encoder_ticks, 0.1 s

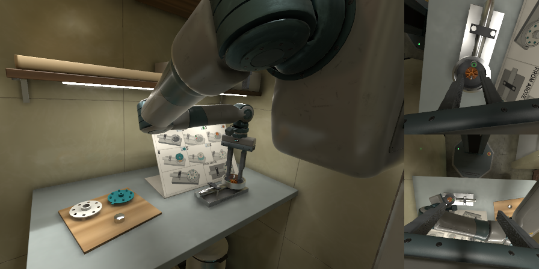R joints 136 10 -102 121 131 -68 98, 355 37 433, -1 -1 -100, 1 100 -1, 128. L joints 65 2 -90 103 65 -95 38, 435 -111 75, 0 0 -100, 88 47 0, 39. Torso joints 836. Base. Camera -113 429 406, 81 -54 -22, -54 -84 8
3594,2159,888,3425,3536,1279,3163,128,2786,2075,1029,3223,2792,965,2475,39,836,0,0,2048

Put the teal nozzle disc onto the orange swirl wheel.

3594,2159,888,3424,3536,1279,3163,128,2794,2100,1056,3268,2809,934,2552,28,836,0,0,2048
